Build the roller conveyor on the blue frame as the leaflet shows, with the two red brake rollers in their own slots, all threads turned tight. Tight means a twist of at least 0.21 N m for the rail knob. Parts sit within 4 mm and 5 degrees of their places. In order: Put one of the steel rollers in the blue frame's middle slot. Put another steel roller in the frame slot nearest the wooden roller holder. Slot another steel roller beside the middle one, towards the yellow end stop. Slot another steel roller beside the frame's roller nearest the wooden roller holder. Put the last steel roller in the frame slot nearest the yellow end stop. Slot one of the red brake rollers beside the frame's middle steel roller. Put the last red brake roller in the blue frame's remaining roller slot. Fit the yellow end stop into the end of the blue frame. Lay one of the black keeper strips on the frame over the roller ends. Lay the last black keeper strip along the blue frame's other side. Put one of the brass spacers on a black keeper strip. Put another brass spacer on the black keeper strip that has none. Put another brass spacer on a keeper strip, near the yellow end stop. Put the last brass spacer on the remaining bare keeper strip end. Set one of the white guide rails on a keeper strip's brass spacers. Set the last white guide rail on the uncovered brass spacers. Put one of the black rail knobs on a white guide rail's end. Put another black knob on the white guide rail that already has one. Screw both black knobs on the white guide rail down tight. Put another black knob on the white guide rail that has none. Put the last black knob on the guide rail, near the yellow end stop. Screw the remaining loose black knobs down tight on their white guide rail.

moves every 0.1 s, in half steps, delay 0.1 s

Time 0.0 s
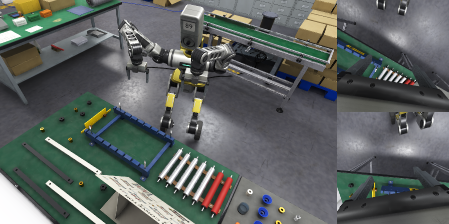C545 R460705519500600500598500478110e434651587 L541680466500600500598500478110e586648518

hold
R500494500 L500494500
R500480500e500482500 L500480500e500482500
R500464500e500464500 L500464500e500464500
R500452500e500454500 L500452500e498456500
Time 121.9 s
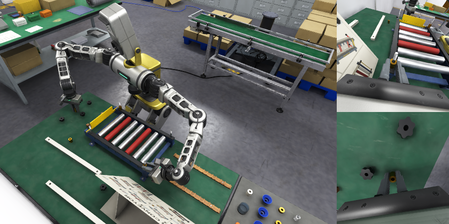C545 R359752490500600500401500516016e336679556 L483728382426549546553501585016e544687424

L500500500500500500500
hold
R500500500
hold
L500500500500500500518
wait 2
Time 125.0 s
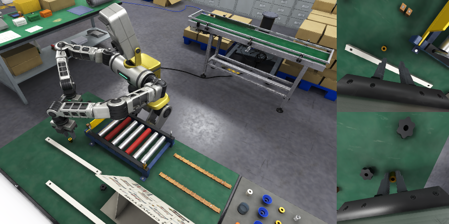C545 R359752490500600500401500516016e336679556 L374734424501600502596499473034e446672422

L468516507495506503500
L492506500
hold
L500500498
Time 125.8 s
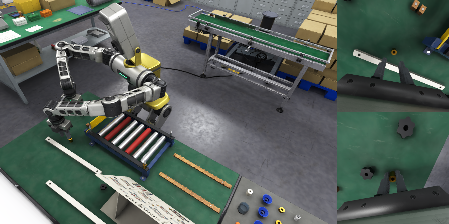C545 R359752490500600500401500516016e336679556 L370738426500600500596500470034e442674425

L506568518
L503558505
L500534500
L498510500
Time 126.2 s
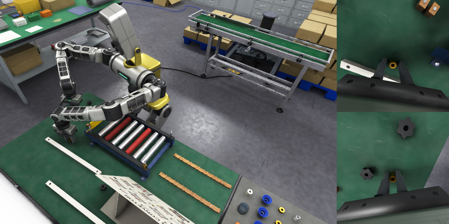C545 R359752490500600500401500516016e336679556 L372751429499600500596500471034e442680424

hold
L500500500500500500466
hold
hold
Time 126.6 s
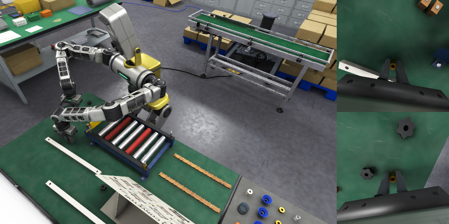C545 R359752490500600500401500516016e336679556 L371752429499600500596501471017e442681424

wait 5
L502500500
hold
hold
L508462500500502500500
L518422500500504500500
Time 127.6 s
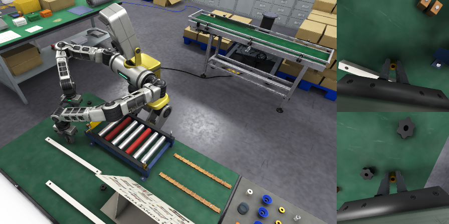C545 R359752490500600500401500516016e336679556 L372751429500600500596500471016e443679423

L537400500500508500500
L555398500500512498500
L568400499500512498500
L577404503500512498500
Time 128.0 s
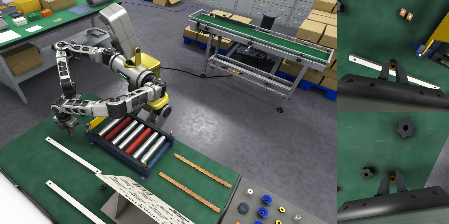C545 R359752490500600500401500516016e336679556 L381730429499600499594501465016e454666417

L583410504500510498500e579446479
L587418505502508498500e580452483
L581444506
L566470507
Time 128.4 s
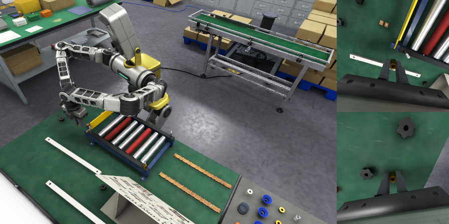C545 R359752490500600500401500516016e336679556 L398712430499600500591501458016e471657413

L538488504
hold
hold
hold
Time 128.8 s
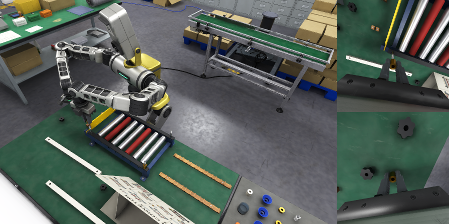C545 R359752490500600500401500516016e336679556 L405709431500600500591500458016e475656412

L500520498
L500536498498500500500
L500532498
L500520500
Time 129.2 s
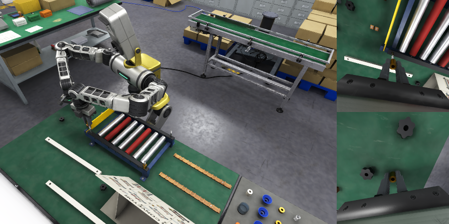C545 R359752490500600500401500516016e336679556 L405713430500600500591500458016e475658412

L500512500
L498510498
L498510498
L500512500
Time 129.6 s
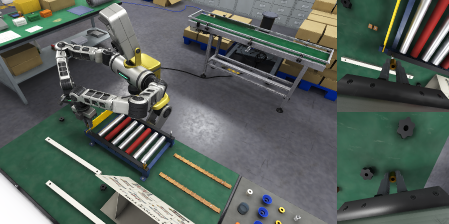C545 R359752490500600500401500516016e336679556 L405716430500600499591500458016e474659411

hold
hold
L500500500
hold
L500508500
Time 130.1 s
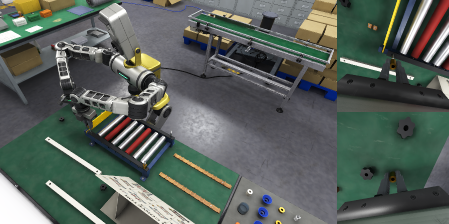C545 R359752490500600500401500516016e336679556 L405718430500600499591500458016e474660411

L500542500
L500572500
L500564500e495522493
L500536500
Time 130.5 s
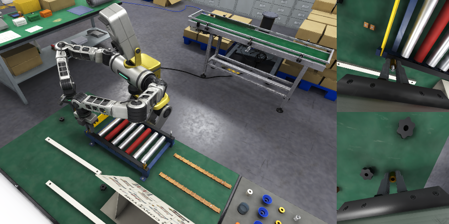C545 R359752490500600500401500516016e336679556 L405728430500600500591500458016e473664410

hold
L500504500
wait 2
L500502500500500500518
hold
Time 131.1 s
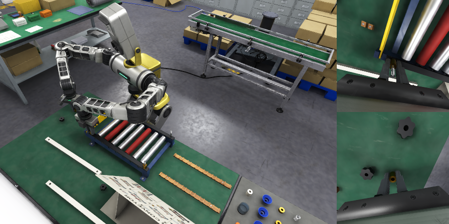C545 R359752490500600500401500516016e336679556 L405731430500600499591500458016e473665409

hold
hold
R503482497 L500480500
R508448492 L500444500
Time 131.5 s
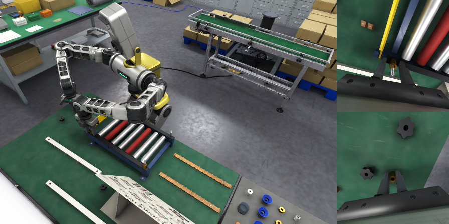C545 R359752490500600500401500516016e336679556 L405731430500600499591500458034e473665409

R525428473500498500500 L510412494500484500514
R548430449500494500500 L524398483500458500500
R565442431502492500500 L542406468500432500500e551454510
R574454425502492500500 L557426457502410500500e566462507
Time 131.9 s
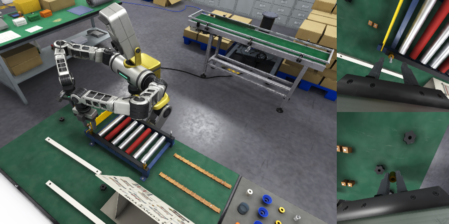C545 R366738482500600500401500514016e337672544 L408712428500600499598500478048e480656411

R574452425500492498500 L564448451502396500500e573474504
R569440430498492498500 L567466449500392500500e569484503
R557424437498494500500 L564480451500392498500e565492504
R547410447500494500500 L562492451500394498500e560498505
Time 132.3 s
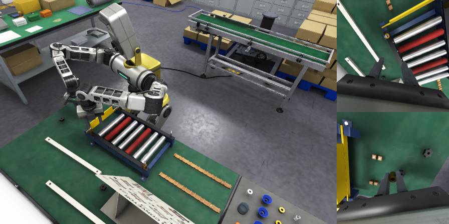C545 R380728468500600500400500508016e342667529 L420703419499600500591501542048e492652412

R538414457500496500500 L561502448500394500500e558504505
R531434464 L559508448500394500500e556508505
R520460476 L559510448500392500500e554510506
R509484488 L561512446500392500500e554514506
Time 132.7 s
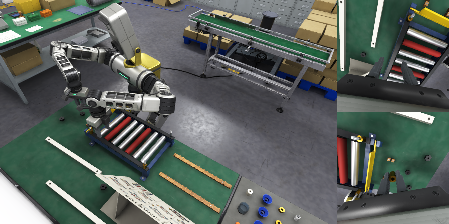C545 R389710458500600500400500506016e350657517 L435703406500600501524500597048e508654413

L568512444498394500500e556518508
L575510439498394498500e556522508
R500500502 L572516443500404498500e549524509
L561524450500424500500
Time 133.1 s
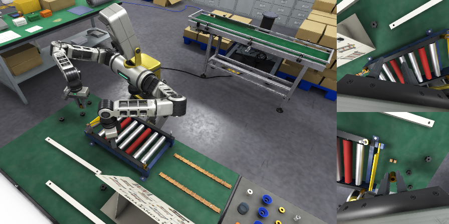C545 R390709457500600500400500506016e350657517 L450705394500600500448500585048e520658414

L540522466500452500500
L520512484500480500500
L505504497
hold
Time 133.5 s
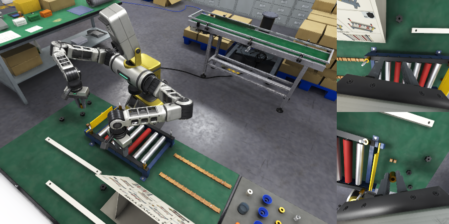C545 R390709457500600500400500506016e350657517 L457709388499600500425499566048e524661415

hold
hold
B499500501
B494500508
B485500520
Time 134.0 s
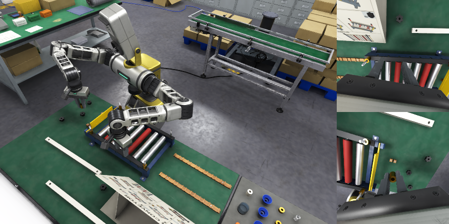C545 R390709457500600500400500505016e351657517 L457709388500600500425500567048e525661416

B473499535
R504498501 L504498501500498500500 B462498549
R504498501 L504498501 B454498560
B449497568
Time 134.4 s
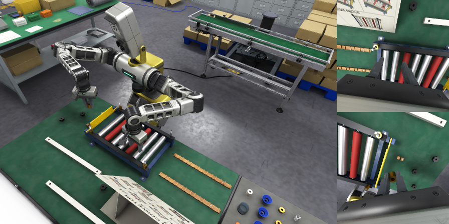C545 R406709459500600500400500494016e362657514 L481709398500600500418500557048e548661437

R502500498 L504500501 B445496572
B444496574
B445496572
B449497568
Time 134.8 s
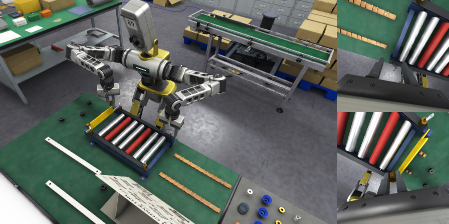C545 R436709468500600500404500473016e381657512 L522709425500600500407500538048e579661478

B455497560
R498500500 L498500500 B463498549
L497500497 B473499536
R496500499 B484500522
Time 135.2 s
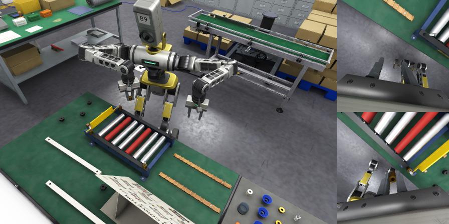C545 R456709480499600500410499457016e394657514 L549709452499600500402500522048e594661510

L497502497 B496500510
L497502497 B507500510
B517500522
B526501537
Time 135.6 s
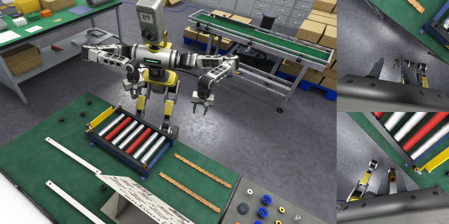C545 R460709479500600500412500453016e396657508 L553709455500600500402500518048e596661513

B534502550
L502502500 B541503561
R502500498 B546503569
L504500501 B549503573
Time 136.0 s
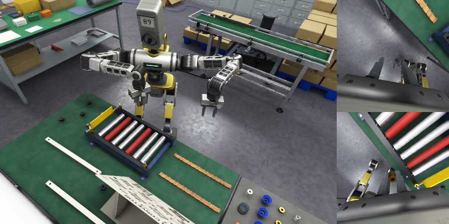C545 R474709461500600500420500440016e407657477 L570709452500600500400500502048e604661517

L502500500 B550503574
B549503572
B546503568
B541503560
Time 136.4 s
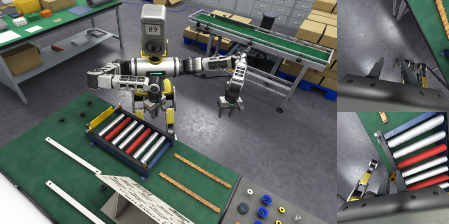C545 R494709442500600500433500426016e422657449 L590709452500600500402500483048e610661521

B533502549
B525501537
R498500502 L498498500 B515500523
hold
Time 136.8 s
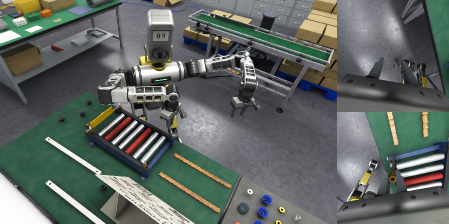C545 R514709430500600500446500416016e442657424 L607709455500600500406500467048e615661526

R496500501 L496498499
hold
hold
L502502498
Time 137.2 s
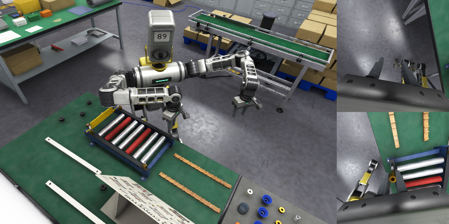C545 R514709430500600500447500415016e442657425 L607709455500600500406500467048e615661526

hold
hold
R500504500
R502522502
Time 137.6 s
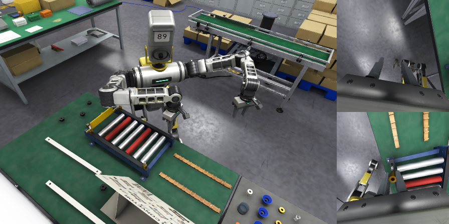C545 R514709430500600500447500415016e442658424 L607709455500600500406500466048e615661526

R502540502
R502536502
R500520500
R500512500
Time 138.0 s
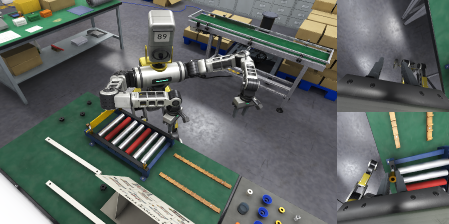C545 R514716430500600500447500415016e442660423 L607709455500600500406500466048e615661526

R500510500
R500512500
R500512500
hold
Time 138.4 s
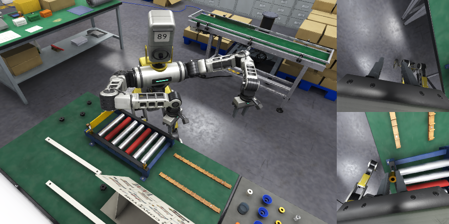C545 R514718430500600500447500415016e442662423 L607709455500600500406500466048e615661526

hold
hold
R500542500
R500578500
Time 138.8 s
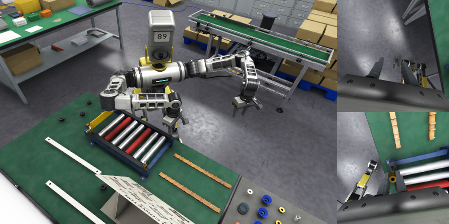C545 R514721430500600500447500415016e442663422 L607709455500600500406500466048e615661526

R500568500
R500534500
R500514500
hold
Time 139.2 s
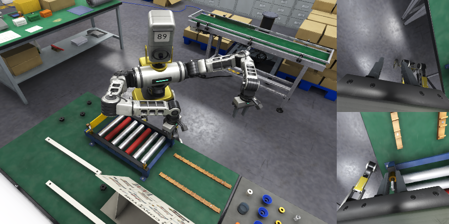C545 R514731430500600500447500415016e443668421 L607709455500600500406500466048e615661526

hold
R500500500500500500517
hold
hold
hold
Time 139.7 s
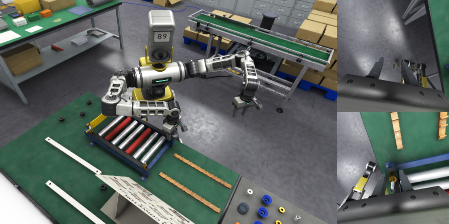C545 R514731430500600500447500415033e443668421 L607709455500600500406500466048e615661526

R500494500
R500464500
R498430498500500500504
R487406493
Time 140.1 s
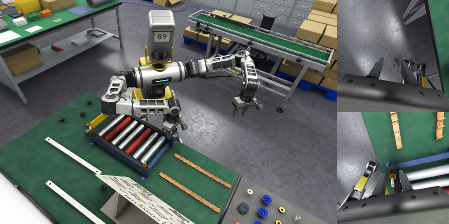C545 R514724430500600500447500415038e442665422 L607709455500600500406500466048e615661526

R470402487
R438438474500498500500e436476510
R409484459e408500508
R394516453
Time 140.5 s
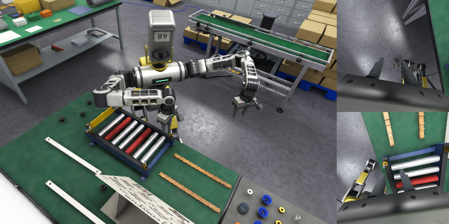C545 R504710426500600500447500415037e435659424 L607709455500600500406500466048e615661526

R391528455
R391530457500498502500
R390528459
R388524460502498500500
